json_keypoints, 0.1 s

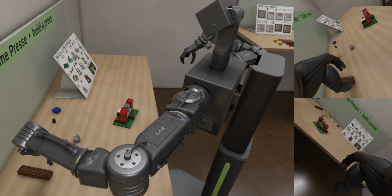R 310 -438 202, 0 0 -100, 82 57 0, 40, tips 13 13 105, 20 65 105, 5 65 105, -9 34 55, -18 33 50. L 429 497 130, -7 3 -100, -75 65 7, 40, tips 12 -13 104, 20 -65 105, 6 -65 105, -9 -34 56, -18 -33 50. Base. Camera -75 765 737, 40 -73 -56, -85 -52 8
{"right": {"points": [309.7, -437.1, 322.2, 285.5, -454.8, 202.2, 334.6, -420.6, 202.2], "thumb": [12.7, 12.8, 104.6], "index": [19.5, 65.4, 105.5], "middle": [5.1, 65.2, 105.1], "ring": [-8.5, 33.7, 55.1], "little": [-17.9, 32.6, 50.2]}, "left": {"points": [437.1, 493.7, 249.2, 406.8, 516.9, 131.6, 451.7, 478.0, 127.5], "thumb": [12.4, -13.2, 104.4], "index": [19.6, -65.5, 105.3], "middle": [5.6, -65.1, 104.9], "ring": [-8.6, -33.9, 55.6], "little": [-17.6, -32.5, 49.8]}, "base": [0.0, 0.0, 0.000]}

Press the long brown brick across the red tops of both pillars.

{"right": {"points": [310.1, -437.4, 322.1, 285.7, -454.9, 202.1, 334.8, -420.7, 202.1], "thumb": [12.7, 12.9, 104.6], "middle": [5.1, 65.9, 105.7], "ring": [-8.6, 33.8, 54.8], "little": [-17.3, 32.6, 49.5]}, "left": {"points": [437.3, 493.5, 249.2, 406.9, 516.8, 131.7, 451.8, 477.9, 127.4], "thumb": [13.1, -13.1, 104.4], "middle": [5.5, -65.7, 104.8], "ring": [-8.7, -34.0, 55.6], "little": [-17.3, -32.4, 49.8]}, "base": [-10.6, 32.2, -0.032]}
